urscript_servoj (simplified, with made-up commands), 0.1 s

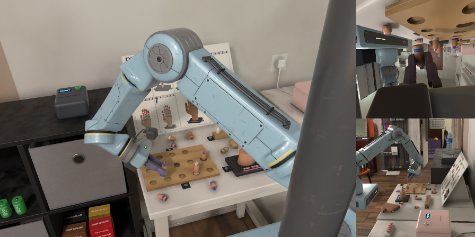R joints -36 54 10 91 -59 110 -53, 412 240 62, -35 -73 -58, 93 -32 -16, 16. Torso joints 471. Base. Camera -216 359 608, 83 -23 -51, -28 -96 -3
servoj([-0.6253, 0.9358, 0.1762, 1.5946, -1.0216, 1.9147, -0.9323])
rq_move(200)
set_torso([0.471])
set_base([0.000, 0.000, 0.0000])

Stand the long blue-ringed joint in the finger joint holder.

servoj([-0.7481, 1.0657, 0.0653, 1.4038, -1.1578, 2.2010, -1.0085])
rq_move(226)
